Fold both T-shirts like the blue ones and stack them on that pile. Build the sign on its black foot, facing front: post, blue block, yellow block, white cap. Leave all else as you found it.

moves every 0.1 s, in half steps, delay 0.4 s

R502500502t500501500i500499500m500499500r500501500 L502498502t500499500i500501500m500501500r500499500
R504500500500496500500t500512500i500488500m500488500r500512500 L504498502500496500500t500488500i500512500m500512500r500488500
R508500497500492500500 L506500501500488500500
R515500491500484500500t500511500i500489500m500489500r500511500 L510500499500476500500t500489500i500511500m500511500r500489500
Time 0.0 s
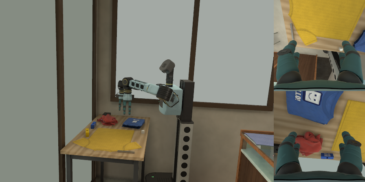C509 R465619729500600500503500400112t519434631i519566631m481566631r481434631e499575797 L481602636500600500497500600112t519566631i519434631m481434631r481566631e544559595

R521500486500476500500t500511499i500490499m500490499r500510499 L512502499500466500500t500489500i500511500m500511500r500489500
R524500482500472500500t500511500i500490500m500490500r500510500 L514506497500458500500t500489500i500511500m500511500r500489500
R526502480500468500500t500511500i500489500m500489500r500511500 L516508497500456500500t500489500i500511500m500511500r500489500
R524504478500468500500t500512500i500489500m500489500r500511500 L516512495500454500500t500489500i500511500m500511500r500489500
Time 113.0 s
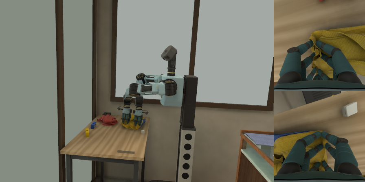C509 R504651708500600500466500406000t519498632i519511632m481521633r481505628e509555773 L477649718499600500535500594002t519498630i519479633m481489633r481509628e495564650

Ri500491499 Lt500479485i500543473m500538470r500470480
Rt500507497i500490496m500490497r500499501 Lr500471481
Rt500517491i500476486m500474489r500513492 Lm500537472
Rt500525483i500464473m500462479r500524481
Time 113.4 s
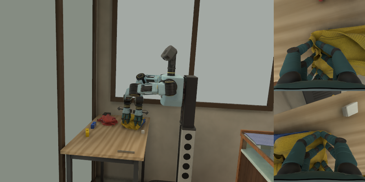C509 R504651709500600500466500406000t519497632i519509633m481522632r481505628e509555774 L477650718499600500535500594000t519497629i519480632m481492632r481508628e495564650

Rt500528481i500461469m500458475r500527477
R502504504
hold
hold
R502498504 L506504504
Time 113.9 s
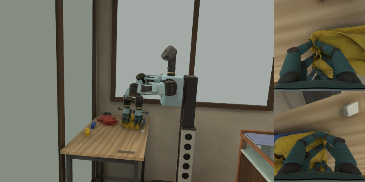C509 R504651709500600500466500406000t519498631i519507633m481521632r481506627e509555774 L477650718499600500535500594000t519496629i519481632m481492632r481507628e495564650

R502492504 L506498504
R502482504 L504490504
R502474500 L504482502
R502468498 L504474500
R502466496t499526482 L502468496
R502466496 L502468496
R502466498 L502468496
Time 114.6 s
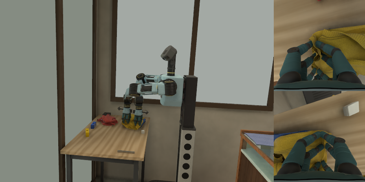C509 R504649710500600500465500406000t519498631i519507633m481521632r481506627e510554775 L477649719500600500535500594000t519497629i519482632m481492632r481507628e494564650

R502468498t500526482 L502470498
R502472500 L502472498e498480504
R502476498 L502478498
R500482498 L502482498
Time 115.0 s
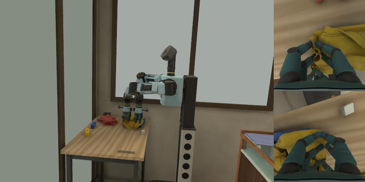C509 R504644709500600500465500406000t518498631i519507633m481521632r481506627e511551776 L477645719500600500535500594000t519497629i519482632m481492632r481507628e494561649

hold
R502494498
hold
R502498498
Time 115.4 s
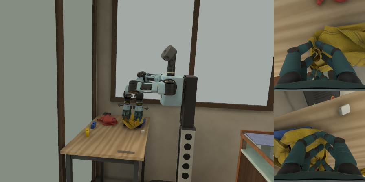C509 R504640710500600500465500406000t519498631i519507633m481521632r481506627e511549777 L477641719500600500535500594000t519497629i519482632m481492632r481507628e493558648

hold
hold
hold
hold
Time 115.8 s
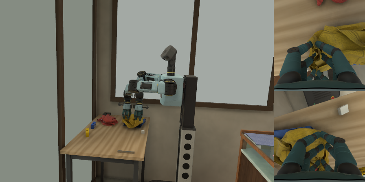C509 R504639710500600500465500406000t519498631i519507633m481521632r481506627e512549777 L477640719500600500535500594000t519497629i519482632m481492632r481507628e493557648

R500500496
hold
hold
R502500496
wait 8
